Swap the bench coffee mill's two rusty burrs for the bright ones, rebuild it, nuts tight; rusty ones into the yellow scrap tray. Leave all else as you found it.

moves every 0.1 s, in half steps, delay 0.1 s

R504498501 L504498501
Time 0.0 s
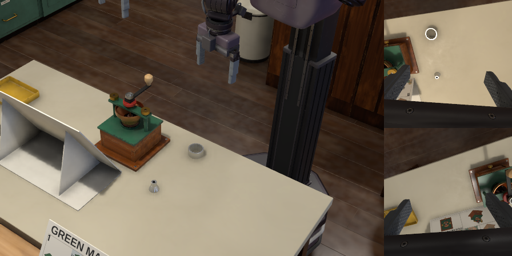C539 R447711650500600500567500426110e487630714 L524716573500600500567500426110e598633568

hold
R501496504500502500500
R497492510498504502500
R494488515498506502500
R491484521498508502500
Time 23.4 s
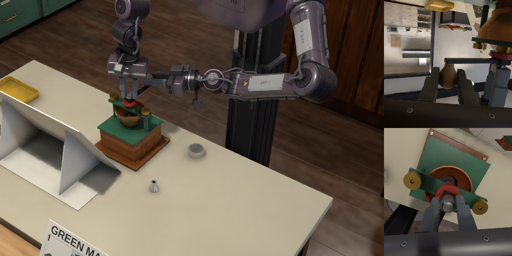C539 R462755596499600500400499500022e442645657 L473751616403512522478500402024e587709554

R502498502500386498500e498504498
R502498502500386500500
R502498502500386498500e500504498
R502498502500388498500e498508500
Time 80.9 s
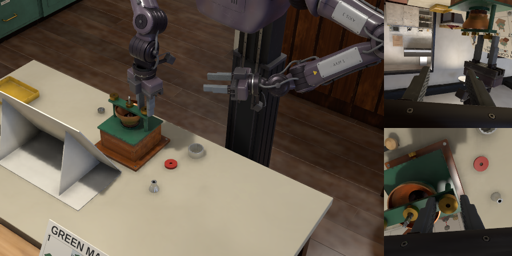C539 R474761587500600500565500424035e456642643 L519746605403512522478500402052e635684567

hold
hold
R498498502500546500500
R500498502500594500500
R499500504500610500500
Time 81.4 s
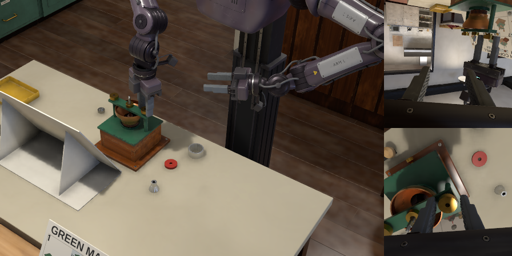C539 R474761587500600500545500411035e455643643 L519746605403512522478500402052e635684567

R499500504498612500500
R499498504498612500500
R500498502500610500500
R500498502500610500500
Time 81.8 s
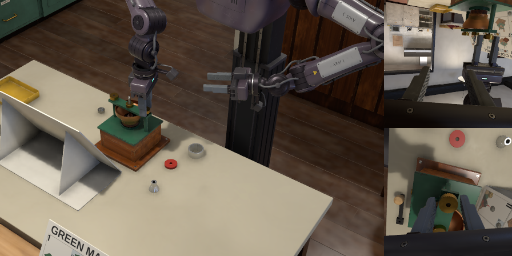C539 R474761587500600500462500407035e448650646 L519746605403512522478500402052e635684567

R500500502500612500500
R499500504500610500500
R501500504500610500500e490526502
R502498502500612500500
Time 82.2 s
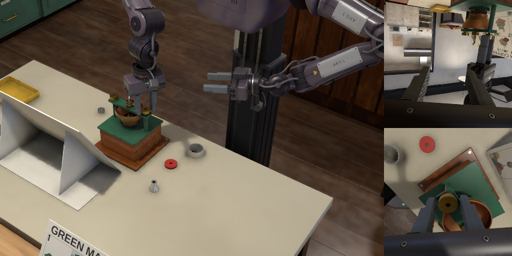C539 R474761587500600500406500466035e444658647 L519746605403512522478500402052e635684567

R500498502500612500500
R499500504500612500500
R499500504500610500500e498514500
R499500504500610500500e503504496
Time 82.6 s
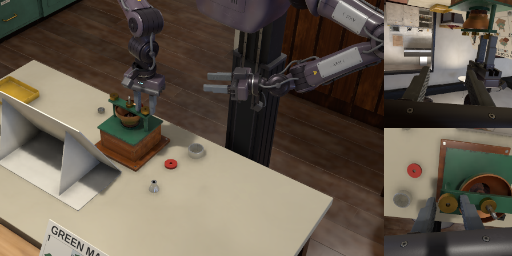C539 R474761587501600500413500549035e442664648 L519746605403512522478500402052e635684567

R502498502500612502500e505498495
R502498502500612500500e503502496
R500498502500610500500e500498500
R499500504500610500500e503504496
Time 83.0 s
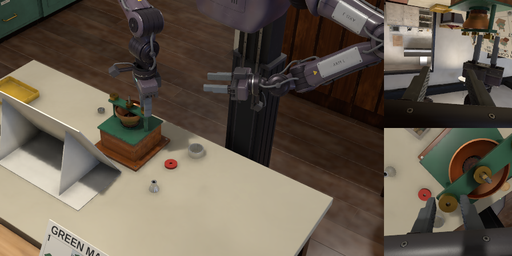C539 R474761587500600500478500598035e442664648 L519746605403512522478500402052e635684567

R499498504500612500500e505500495
R500498502500612500500e500500500
R502498502500610500500e502496498
R501500504500612500500e503504496
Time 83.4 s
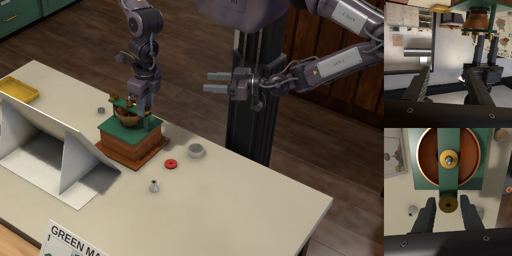C539 R474761587500600500559500581035e442664648 L519746605403512522478500402052e635684567

R499498504500612500500e503502496
R499500504500610500500e500506498
R500498502500602500481e505498495
R500500502500564500500
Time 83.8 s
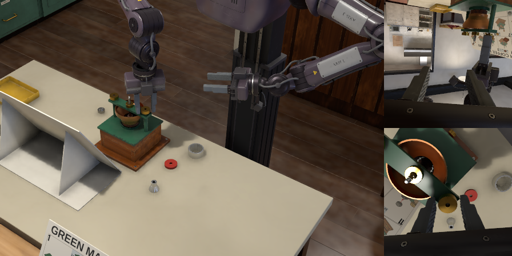C539 R474761587500600500599500511035e442664648 L519746605403512522478500402052e635684567

R500498502498522500500
hold
R501498504500500500500
hold
R501498504500492500500
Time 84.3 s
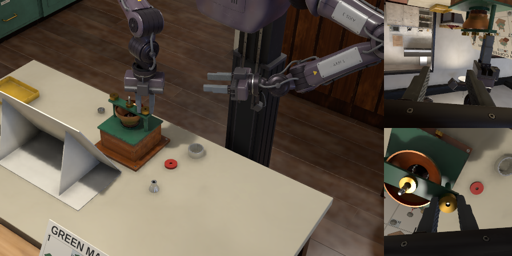C539 R474761587500600500600500492025e442664648 L519746605403512522478500402052e635684567

R501498504500452500500
R501498504500410500500e511474494
R501498504500394500500
R499498504500390500500e515468492
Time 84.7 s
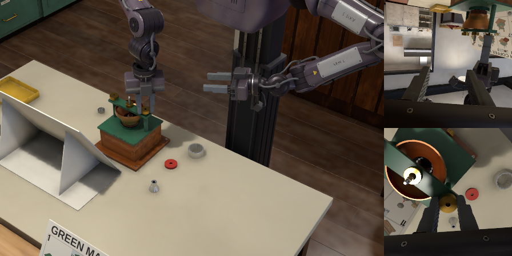C539 R474761587500600500596500526025e443661647 L519746605403512522478500402052e635684567

R499498504500388500500
R499498504500388500500
R499498504500390500500e520468491
R499498504500388500500
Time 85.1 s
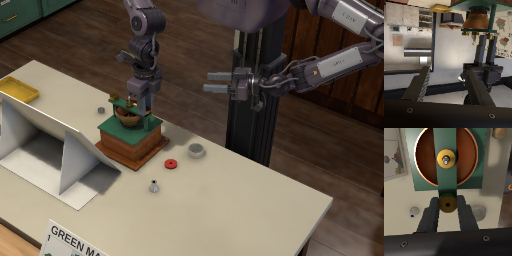C539 R474761587500600500544500590025e446655646 L519746605403512522478500402052e635684567

R499498504500388500500
R499498504500388500500
R499498504500390500500e515484494
R500498502500390500500e505498497
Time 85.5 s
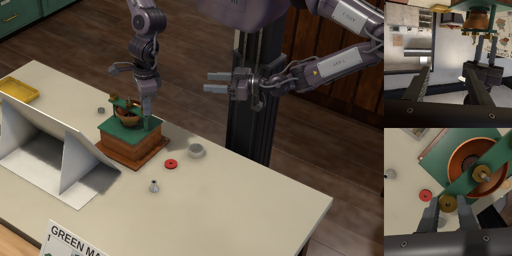C539 R474761587500600500462500592025e450648645 L519746605403512522478500402052e635684567

R500498502500388500500e500504498
R500498502500388500500e503502496
R500498502500388500500e503502496
R500498502500388500500e500504498
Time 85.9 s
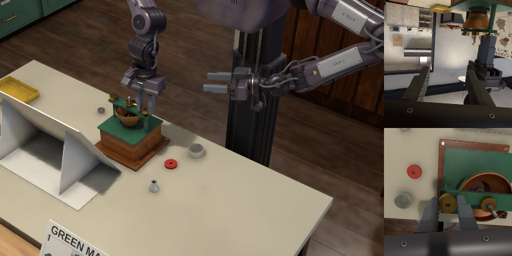C539 R474761587500600500406500533025e451647645 L519746605403512522478500402052e635684567

R500498502500390500500e502500498
R500498502500390500500e502500498
R502498502500388500500e502498498
R502498502500388500500e505496497
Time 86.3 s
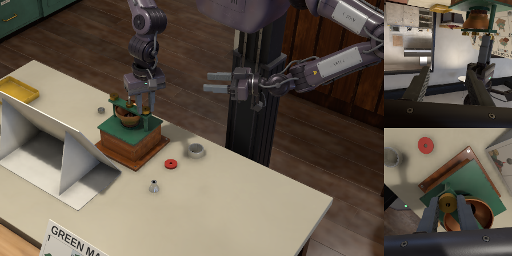C539 R474761587500600500413500451025e451647645 L519746605403512522478500402052e635684567

R502498502500388500500e502498498
R502498502500388500500e498504500
R502498502500388500500
R502498502500388500500e517484492
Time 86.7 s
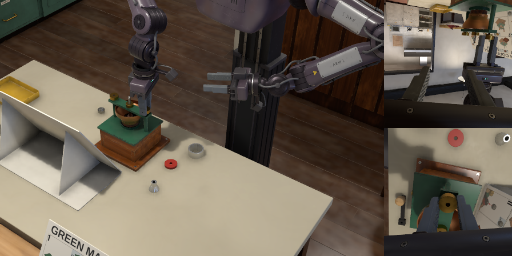C539 R474761587500600500479500402025e451647644 L519746605403512522478500402052e635684567

R502498502500388500500
R501498504500396500510
R501498504500436500500
R501498504500478500500
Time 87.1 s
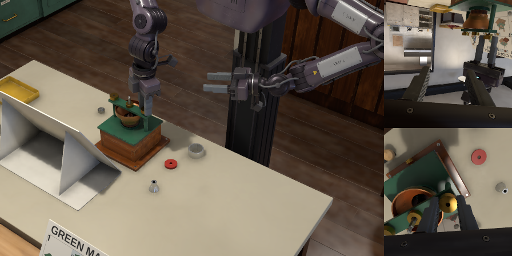C539 R474761587500600500557500418025e456642643 L519746605403512522478500402052e635684567

hold
hold
hold
hold
hold
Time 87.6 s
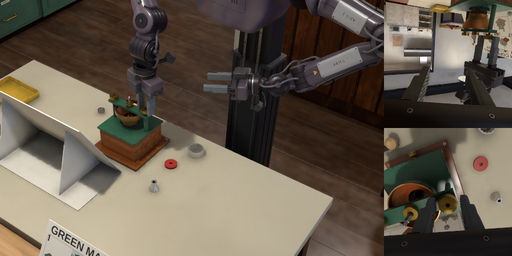C539 R474761587500600500565500424035e456641643 L519746605403512522478500402052e635684567

R500500502500548500500
R500498502500594500500
R499498504500610500500
R497500504500612500500
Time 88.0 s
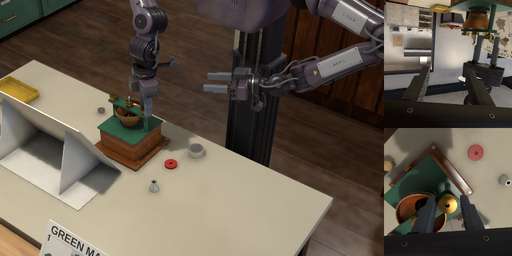C539 R474761587500600500525500403035e454644644 L519746605403512522478500402052e635684567

R499500504500614500500
R501498504500614500500
R500498502498612500500
R500500502500612500500
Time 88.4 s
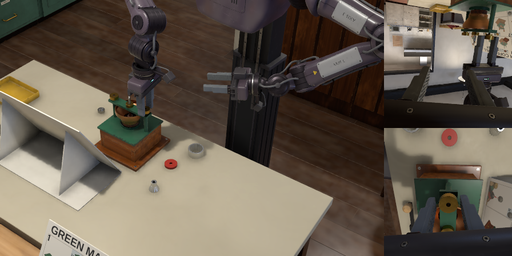C539 R474761587500600500443500418035e448652646 L519746605403512522478500402052e635684567

R499500504500614500500e490528500
R500500502500612500500
R502498502500612500500
R501498504500612500500
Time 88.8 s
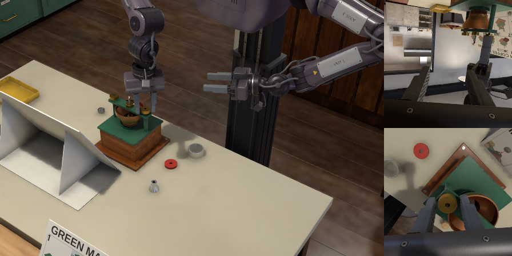C539 R474761587501600500401501489035e444658647 L519746605403512522478500402052e635684567

R499498504500612502500
R499500504500612500500e498512500
R500500502500612500500e503504496
R500498502500612500500e503502496
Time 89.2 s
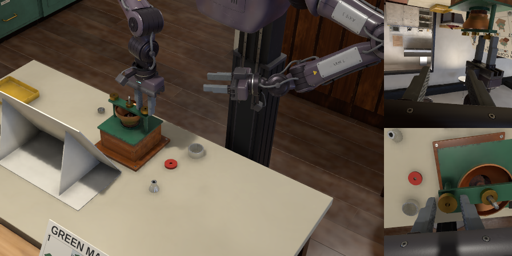C539 R474761587500600500427500568035e442664648 L519746605403512522478500402052e635684567

R501498504500614500500e503504496
R501500504500612500500e502496498
R500500502500612500500
R500498502500612500500e503502496
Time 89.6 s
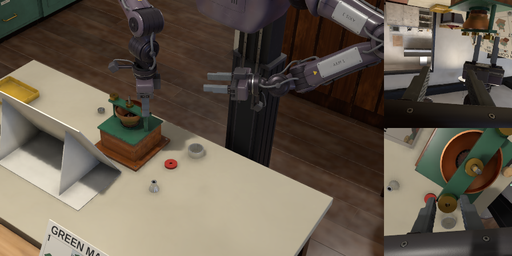C539 R474761587500600500503500600035e442664648 L519746605403512522478500402052e635684567

R499498504500614500500e503502496
R500498502500606500481e502492498
R499500504500564500500
R502498502500522500500
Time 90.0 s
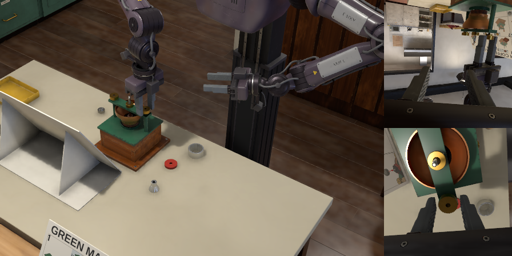C539 R474761587500600500573500568035e442664648 L519746605403512522478500402052e635684567

hold
hold
hold
R499500504500492500500
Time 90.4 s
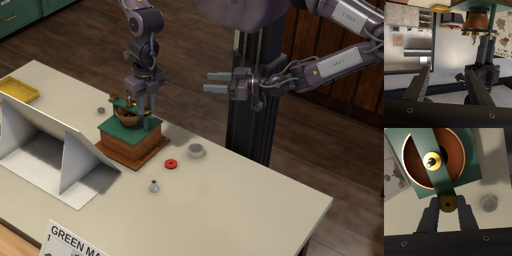C539 R474761587500600500576500565025e442664648 L519746605403512522478500402052e635684567

R499500504500454500500e507486495
R499500504500414500500
R499500504500394500500
R499498504500392500500e515470492
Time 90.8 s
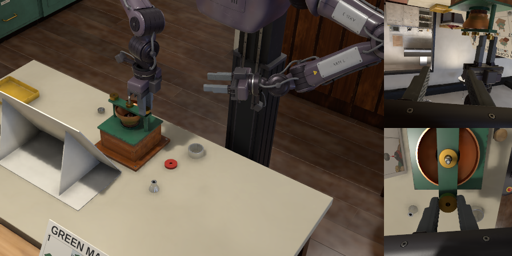C539 R474761587500600500541500591025e443661647 L519746605403512522478500402052e635684567

R499500504500392500500
R499500504500390500500
R499500504500392500500e519468493
R500500502500392500500
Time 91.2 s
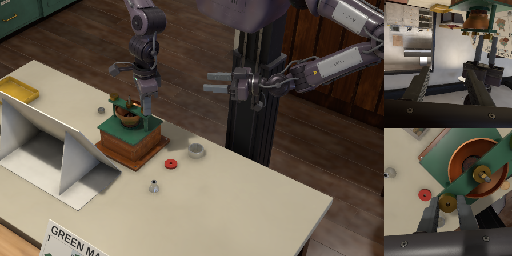C539 R474761587500600500460500592025e446654646 L519746605403512522478500402052e635684567

R500500502500392500500
R500500502500390500500
R500500502500390500500e511486496
R500500502500392500500e500500498
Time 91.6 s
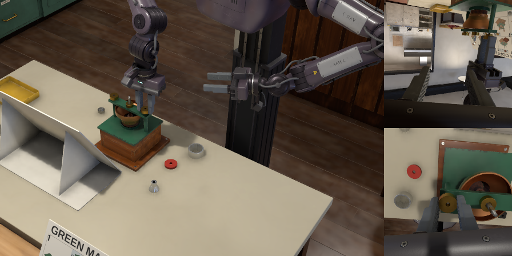C539 R474761587500600500405500533025e451648645 L519746605403512522478500402052e635684567

R500500502500392500500e502500498
R500500502500392500500e502500498
R500500502500392500500e498506498
R502500502500392500500e503502496
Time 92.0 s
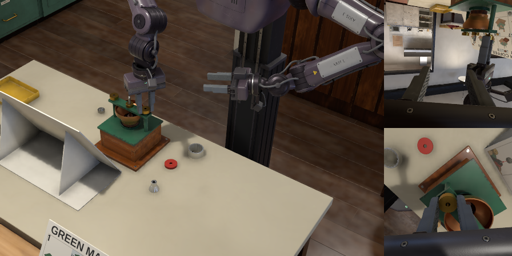C539 R474761587500600500412500453025e451647645 L519746605403512522478500402052e635684567

R502500502500392500500e505500497
R502500502500390500500e498504500
R502500502500390500500e500502498
R501498504500400500500e502500498
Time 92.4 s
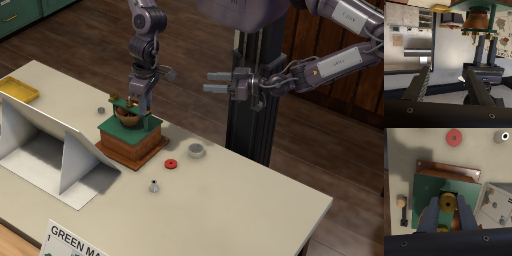C539 R474761587500600500475500403025e451647645 L519746605403512522478500402052e635684567

R501494504500438500500
R502488502500478500500
R502490502500496500500
hold
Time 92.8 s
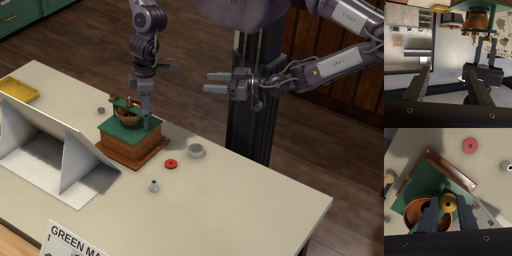C539 R474760587499600500513500401025e451646645 L519746605403512522478500402052e635684567

hold
R499490504
R497480506500502498500
R483456516500510500500
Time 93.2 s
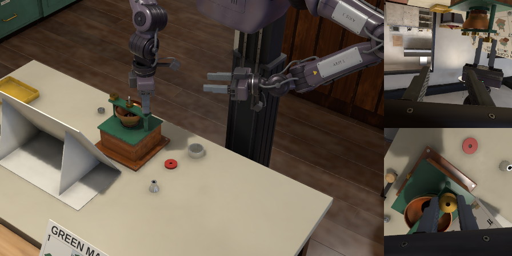C539 R474758587500600500513500401025e452645645 L519746605403512522478500402052e635684567

R463440531500522500500
R434452549500538500500
R414480562500548500500
R407504567500552500500e436530575
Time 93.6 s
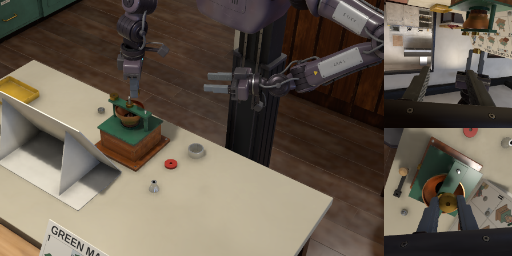C539 R464749595500600500492500400025e446640655 L519746605403512522478500402052e635684567

R407516569500554500500e432556579
R407528569500554500500e444554577
R411534566500552500500e457554570
R413538566500550500500e468548566
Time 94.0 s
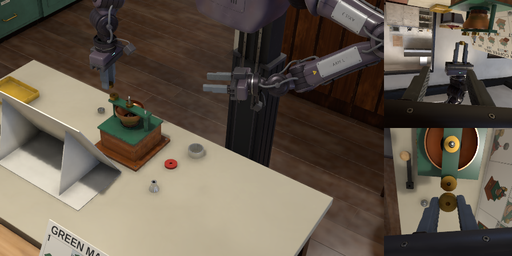C539 R443753609500600500453500412025e432648673 L519746605403512522478500402052e635684567

R414542564500548500500e477542559
R416548562500548500500e479552558
R418552560502548502500e484550550
R418556560500546502500
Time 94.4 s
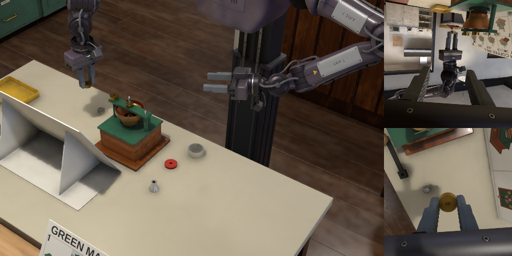C539 R424763623501600500424500435025e426659688 L519746606403512522478500402052e635683567

R421560557500546502500e493546533
R427566554500544500500e494550527
R432574550500540500500
R439584545500534502500
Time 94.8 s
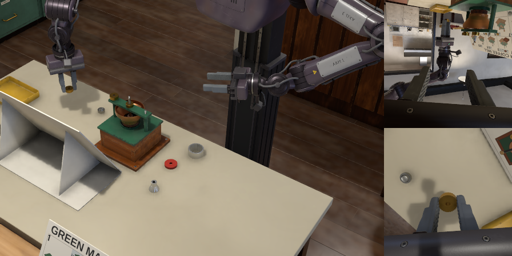C539 R407778635501600500406501465025e425669696 L519746606403512522478500402052e635683567

R452588535500528502500
R472582522500518502500
R491566509
R500544500498502502500
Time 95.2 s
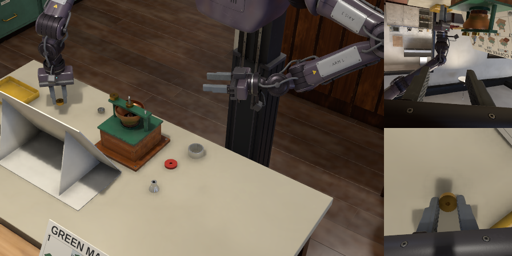C539 R398797642500600501402500483025e425680694 L519746606403512522478500402052e635683567

R502524498498500500519
R502510500
hold
hold
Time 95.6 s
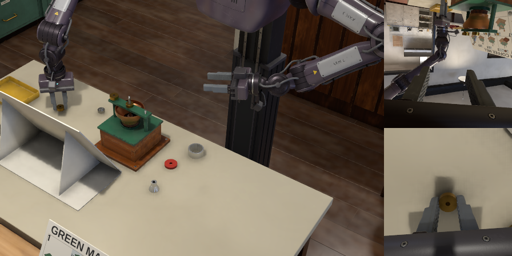C539 R397801641500600500401500483025e425683692 L519746606403512522478500402052e635683567

hold
hold
hold
hold
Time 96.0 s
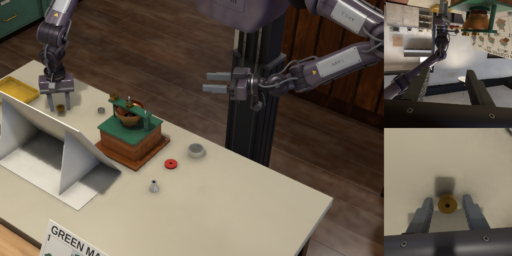C539 R397802641501600500402500483044e425684691 L518746605403512522478500402052e635684567

hold
hold
hold
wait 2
R504496501
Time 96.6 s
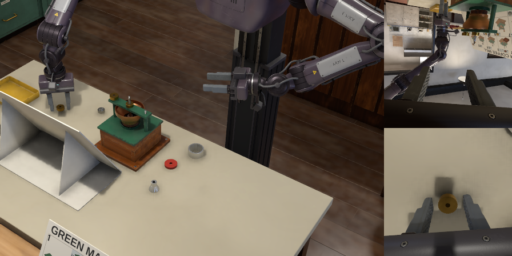C539 R397802641500600500402500483044e425684692 L519746606403512522478500402052e635683567

hold
hold
hold
R506472499500508500500
R515442492500520500500
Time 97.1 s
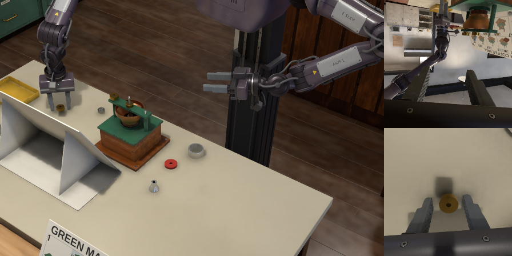C539 R398802641500600500402500483044e425683692 L519746606403512522478500402052e635683567

R536424477500552500500
R558420462500586500500
R570422452502604500500e499486496
R572428450502608500500e498488484
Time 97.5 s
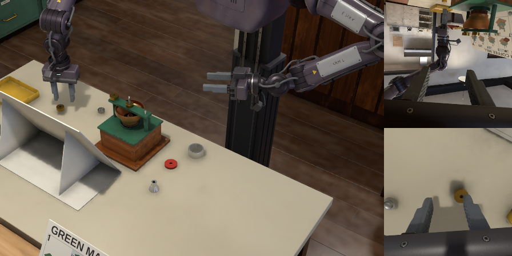C539 R405787636500600499402500521044e425678697 L519746606403512522478500402052e635683567

R572434450500608500500e499492480
R570440454500608498500e500494474
R568444454500606498500
R570446454500606500500
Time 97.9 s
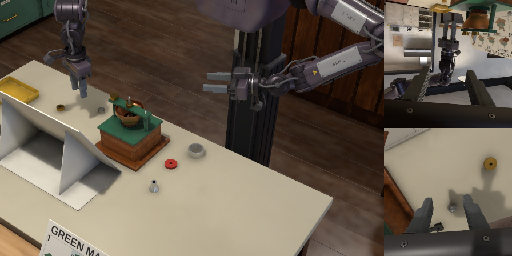C539 R420772625500600500448500585044e424676694 L519746605403512522478500402052e635683567

R570450454500606500500
R570452454500606498500
R570458454500604498500e507480442
R568464454500602500500e512448435 Le500500498
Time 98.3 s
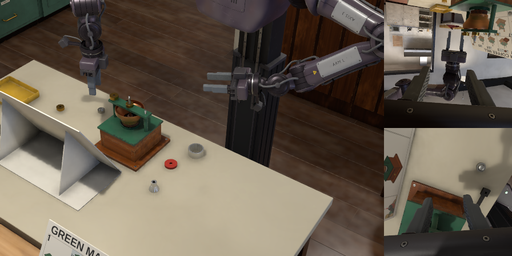C539 R435761615500600500525500597044e425676685 L519746606403512522478500402052e635683567

R558476462500590500500e517440438
R545492472500570498500e518458450
R527502484500546498500e513478466
R511504496500520500500
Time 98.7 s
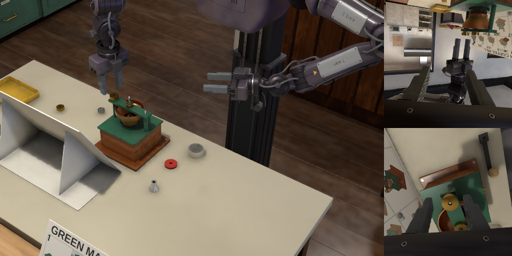C539 R448756606500600500579500561044e428666673 L519746605403512522478500402052e635684567

hold
hold
hold
hold
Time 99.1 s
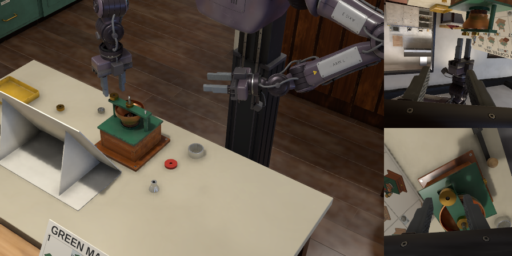C539 R449757605500600500584500554044e429665672 L519746605403512522478500402052e635684567

hold
hold
R497498504
hold
hold
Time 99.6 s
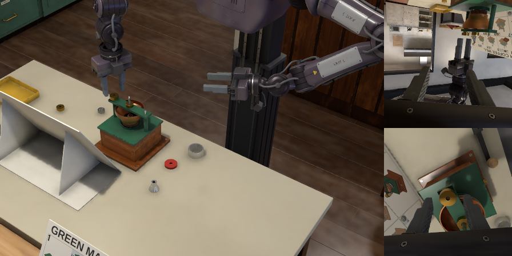C539 R449757605500600500584500554044e429665672 L519746605403512522478500402052e635684567

hold
R502512502e503496492
R502526502e503494490
R500524502e503498490
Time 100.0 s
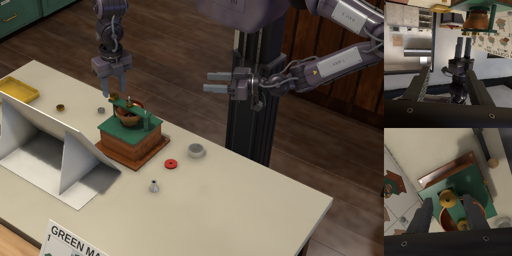C539 R449759605500600500584500554044e429664671 L519746605403512522478500402052e635684567

R500514502
R499506504
hold
R502500502
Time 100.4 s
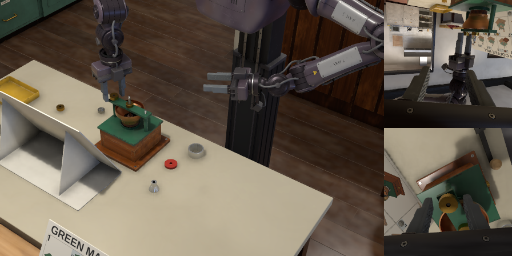C539 R449762605500600500584500554044e429664670 L519746605403512522478500402052e635684567

hold
R500498502500500500472
hold
hold
hold
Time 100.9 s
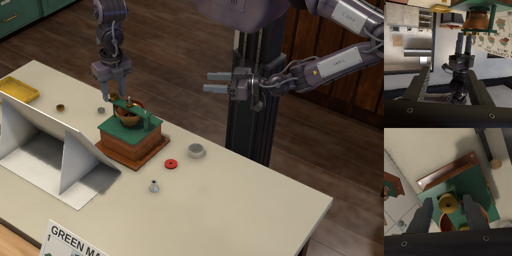C539 R449762605500600500584500554044e429665670 L519746605403512522478500402052e635684567

hold
R500500502
R500500502500492500500
R500500502500452500500
